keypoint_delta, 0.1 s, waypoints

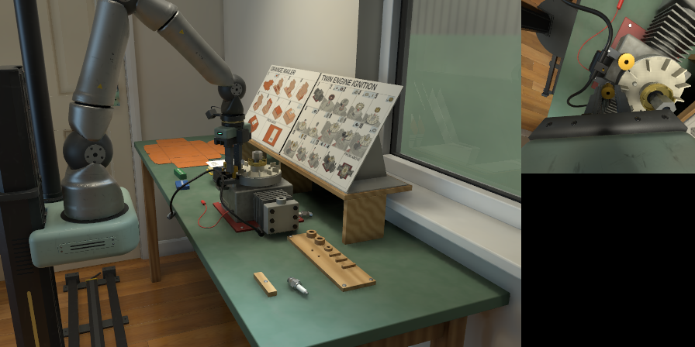R -78 373 1305, 0 100 0, 59 0 81, 23. Base. Camera 539, 0 29 96, 100 0 0

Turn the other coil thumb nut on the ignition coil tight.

R499498501506501529494501469 B500499500
